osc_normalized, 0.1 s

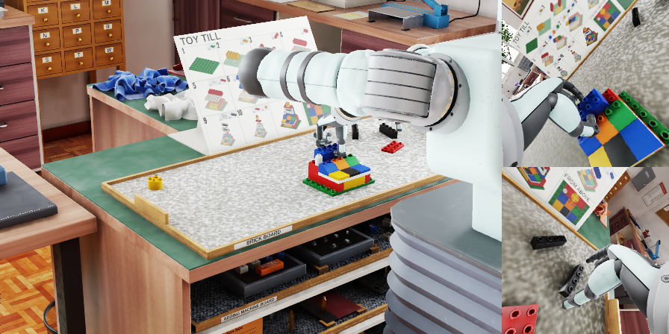R 625 -336 44, 0 0 -100, 97 -24 0, 54, tips 13 -6 104, 13 84 105, 5 37 62. L 496 -19 66, 3 0 -100, -100 -5 -3, 17, tips 13 -19 91, 14 -58 92, 6 -37 53. Camera -785 1135 723, 75 -55 -37, -59 -81 1

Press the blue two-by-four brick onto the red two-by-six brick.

[-0.002, -0.001, 0.001, 0.000, 0.000, 0.000, -0.33, 0.000, 0.000, 0.000, 0.000, 0.000, 0.000, 0.000, 0.000, 0.000, 0.003, 0.000, -0.005, 0.000, 0.000, 0.000, 0.97, 0.000, 0.000, 0.000, 0.000, 0.000, 0.000, 0.000, 0.000, 0.000]
